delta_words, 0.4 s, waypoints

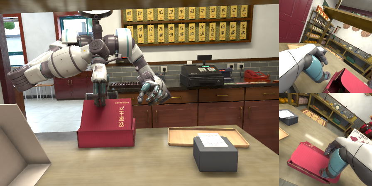R -175 206 909, 1 100 6, -2 6 -100, 57, tips 21 19 153, 30 96 154, 5 98 154. L 19 227 961, -46 48 -75, -81 12 57, 30, tips 21 -33 153, 30 -83 155, 6 -83 154. Base. Camera 386, -1 19 98, 100 4 0

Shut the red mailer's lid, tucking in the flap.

R right 1 down 22 away 9 tipnear 14 close 8t501506500i500498500m501498500 L right 9 up 3 near 3 tipnear 1 cw 12 tipright 11 open 1t500500500i500501500m500500500 B500500500
